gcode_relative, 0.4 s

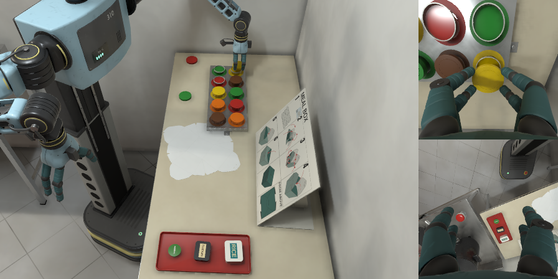R 269 -392 373, 0 0 -100, 0 100 0, 112, tips 19 -66 131, 19 66 131, -19 66 131, -19 -66 131. L 348 575 72, 0 0 -100, -40 92 0, 42, tips 19 29 131, 19 -30 131, -19 -30 131, -19 29 131. Base. Camera 814 -712 1134, -28 58 -76, 90 44 0

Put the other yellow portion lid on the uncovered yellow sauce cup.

T2 G91 G1 X-4.3 Y-4.4 Z-6.4 A0.0 B0.0 C0.0 S27.6
